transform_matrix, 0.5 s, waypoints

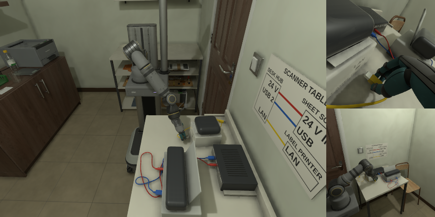R 504 276 813, -9 24 -97, 99 16 -5, 10, tips 13 29 104, 20 52 105, 5 51 106. Base. Camera 1174 207 1494, -81 -4 -59, -4 100 -2
matrix: -0.143 0.986 -0.088 0.504 0.956 0.161 0.244 0.276 0.255 -0.049 -0.966 0.813; gripper: 0.010; thumb: 0.013 0.029 0.104; index: 0.020 0.052 0.105; middle: 0.005 0.051 0.106
base: 0.000 0.000 0.000

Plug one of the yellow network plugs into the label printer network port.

matrix: -0.129 0.990 -0.052 0.501 0.974 0.136 0.183 0.294 0.189 -0.027 -0.982 0.815; gripper: 0.000; thumb: 0.015 0.049 0.096; index: 0.018 0.042 0.102; middle: 0.005 0.041 0.101
